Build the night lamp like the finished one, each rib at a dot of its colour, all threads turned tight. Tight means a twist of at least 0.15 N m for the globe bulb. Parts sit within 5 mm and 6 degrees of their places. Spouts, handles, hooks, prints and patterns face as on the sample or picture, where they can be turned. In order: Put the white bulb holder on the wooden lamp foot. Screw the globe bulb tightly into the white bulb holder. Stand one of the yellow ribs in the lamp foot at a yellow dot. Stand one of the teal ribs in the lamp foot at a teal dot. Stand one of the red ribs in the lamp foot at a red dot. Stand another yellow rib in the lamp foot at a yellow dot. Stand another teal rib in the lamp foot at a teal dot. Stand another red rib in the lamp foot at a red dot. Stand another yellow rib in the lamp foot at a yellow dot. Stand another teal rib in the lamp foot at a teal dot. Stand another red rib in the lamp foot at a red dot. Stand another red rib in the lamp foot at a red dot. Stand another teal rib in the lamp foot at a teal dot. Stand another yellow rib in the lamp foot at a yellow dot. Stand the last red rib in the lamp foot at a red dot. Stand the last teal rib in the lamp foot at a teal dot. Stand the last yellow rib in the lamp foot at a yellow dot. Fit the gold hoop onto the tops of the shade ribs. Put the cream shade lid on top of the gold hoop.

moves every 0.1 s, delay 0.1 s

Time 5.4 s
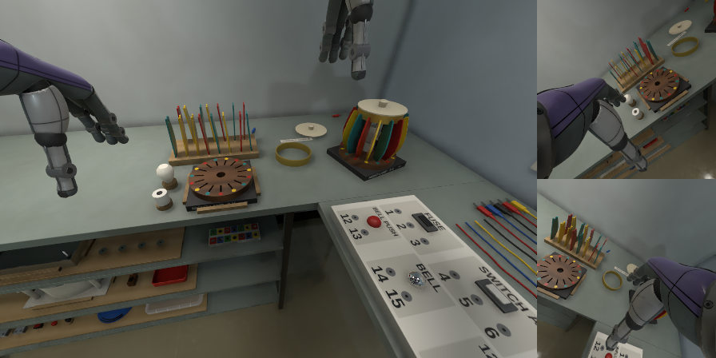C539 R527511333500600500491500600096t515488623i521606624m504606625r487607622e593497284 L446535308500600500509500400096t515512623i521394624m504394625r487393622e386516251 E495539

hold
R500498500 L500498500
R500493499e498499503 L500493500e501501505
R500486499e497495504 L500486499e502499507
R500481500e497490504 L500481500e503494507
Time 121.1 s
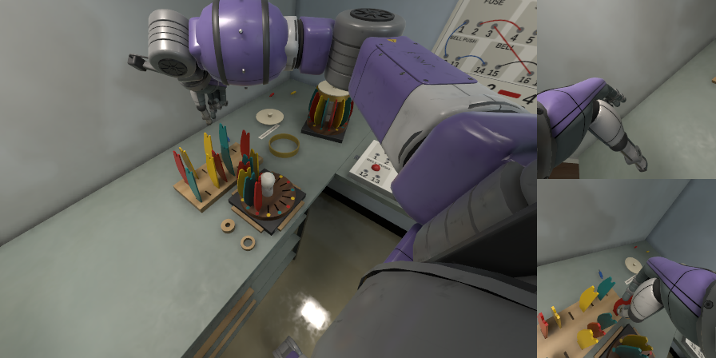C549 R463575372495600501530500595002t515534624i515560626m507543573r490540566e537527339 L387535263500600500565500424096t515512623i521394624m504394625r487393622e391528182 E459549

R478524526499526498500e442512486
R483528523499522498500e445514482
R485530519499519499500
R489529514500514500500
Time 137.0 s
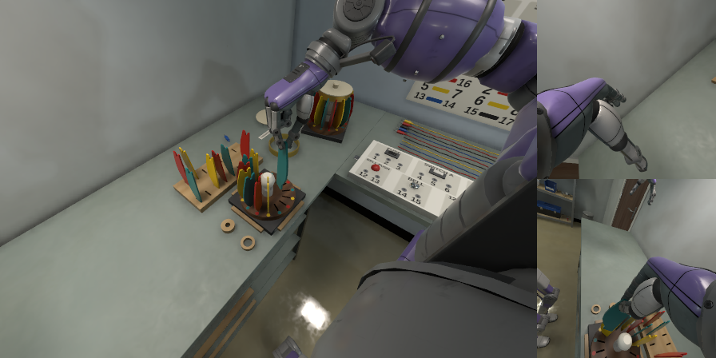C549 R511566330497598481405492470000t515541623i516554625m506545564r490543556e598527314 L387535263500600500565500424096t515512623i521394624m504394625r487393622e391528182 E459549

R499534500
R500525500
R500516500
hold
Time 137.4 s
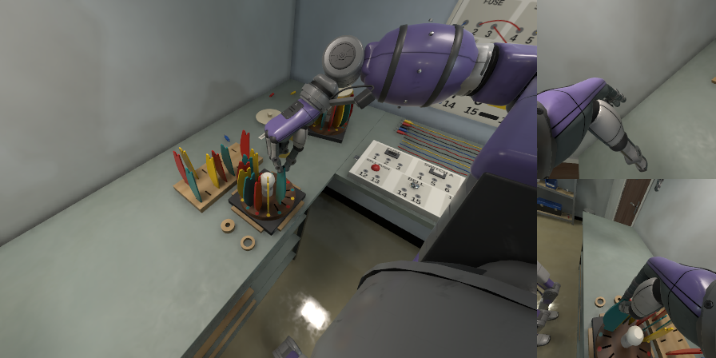C549 R511581330497598481405492470000t515541623i516554625m506545564r490543556e598528314 L387535263500600500565500424096t515512623i521394624m504394625r487393622e391528182 E459549

R500502500
hold
hold
hold
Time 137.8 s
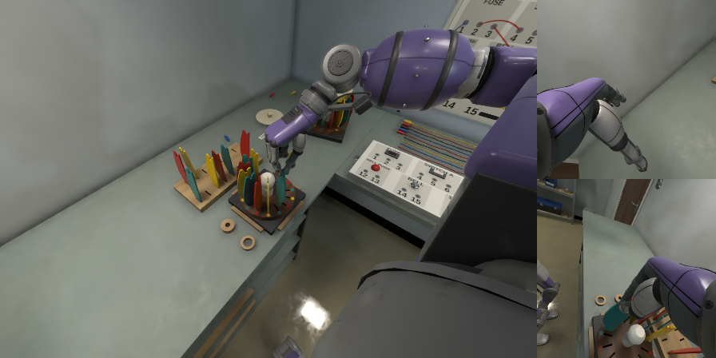C549 R511583330497598481405492470000t515541623i516554625m506545564r490543556e598528315 L387535263500600500565500424096t515512623i521394624m504394625r487393622e391528182 E459549

R499502502
R498505505500499500500t504520492m500500499r500501499
R498509507
R497512507500499500500
R498512504
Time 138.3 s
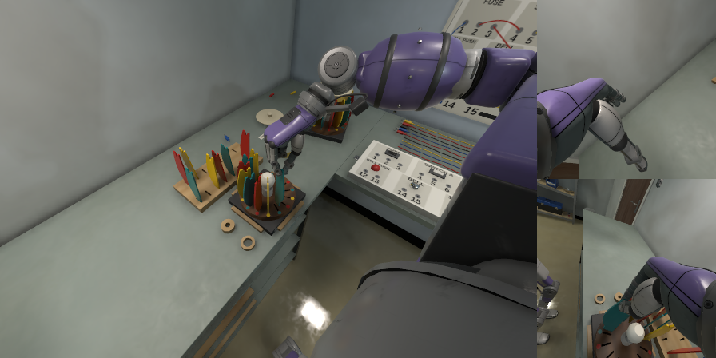C549 R510585331498598481405492469000t515541624i516554625m506545563r490543556e597529316 L387535263500600500565500424096t515512623i521394624m504394625r487393622e391528182 E459549

R499512501
R500512500
R500511500
R500509500
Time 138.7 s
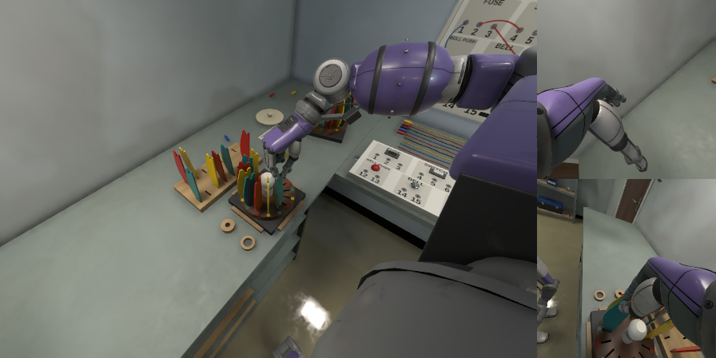C549 R509590333498598481405492469000t516541624i516554625m506545563r490544555e595530317 L387535263500600500565500424096t515512623i521394624m504394625r487393622e391528182 E459549

R500506500
hold
hold
hold
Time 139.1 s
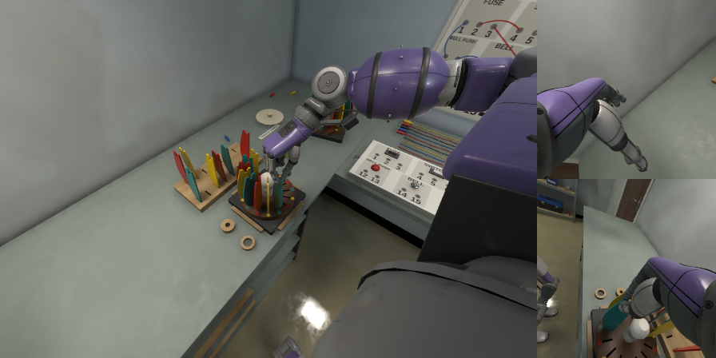C549 R509593333498598481405492469000t516541624i516554625m506545563r490544555e595530318 L387535263500600500565500424096t515512623i521394624m504394625r487393622e391528182 E459549

R500502500t504521490i504478489
R500504500
R500507500
R501510500
R501511500
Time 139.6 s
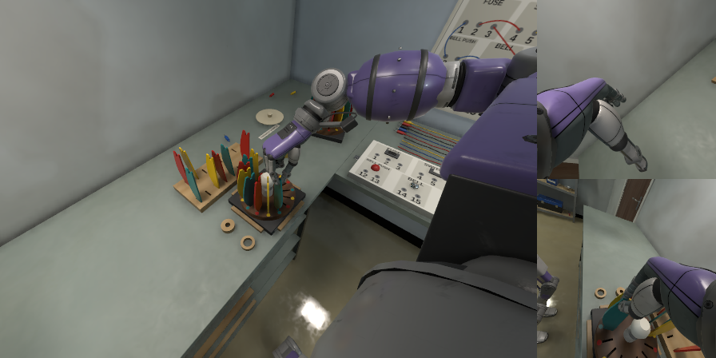C549 R509594333497598481405491469000t516541623i518554625m506545563r490544555e594530318 L387535263500600500565500424096t515512623i521394624m504394625r487393622e391528182 E459549

R501511501
R500509501
R500507500
hold
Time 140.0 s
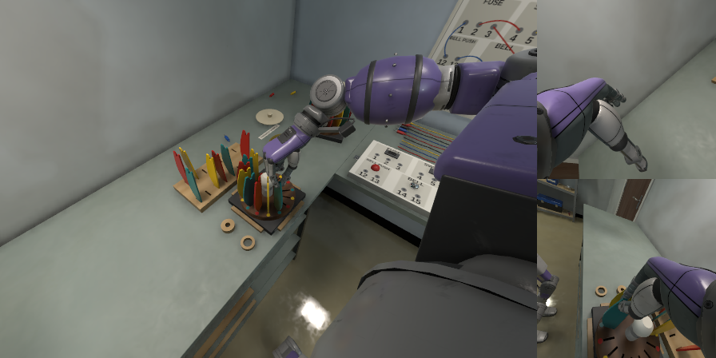C549 R509597333497598481405491469000t516541623i518554625m506545563r490544555e594531319 L387535263500600500565500424096t515512623i521394624m504394625r487393622e391528182 E459549

hold
R501505500t502516494i502483492
R501503500t501506498i501494498
R501502500t500499500i500501500
R501500500t500499500
R501495500t500498500i500501500
R500488500t500498500i500501500
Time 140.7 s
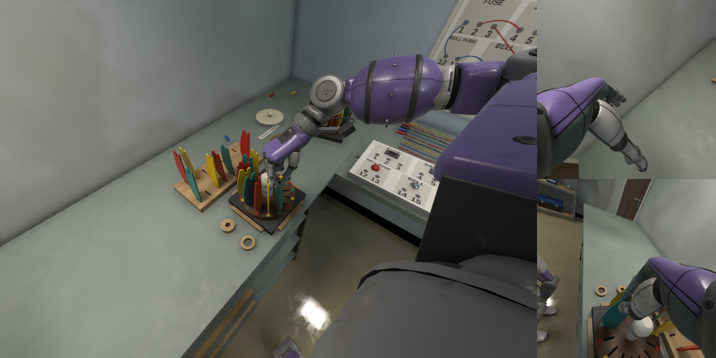C549 R509597333497598481405492469000t516540623i518556625m506545563r490544555e594531318 L387535263500600500565500424096t515512623i521394624m504394625r487393622e391528182 E459549

R499475501500501500500
R499464503500504500500
R497461507501510500500t500498500i499502500m500499504r500498504
R494462512501517499500t499497501i498502500m500498507r500497506
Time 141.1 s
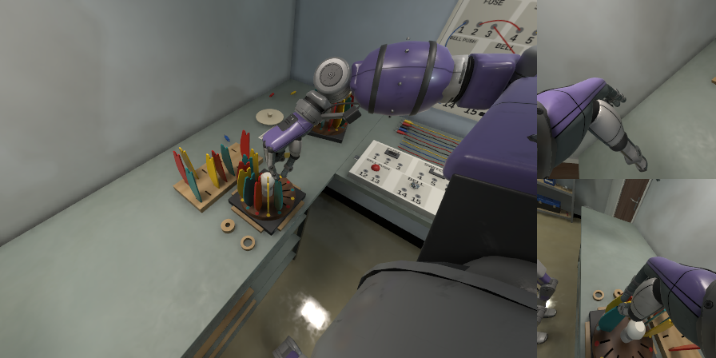C549 R509587333497598482405492471000t516538623i518557625m506545563r490544555e596529317 L387535263500600500565500424096t515512623i521394624m504394625r487393622e391528182 E459549

R492472518502525499500i499502500m500499505r500498507
R490484523502531499500t499498501i499501500m500500503r500499506
R488492525502535499500i499501500m500500502
R488498524502535498500t500499500m500500502r500500503
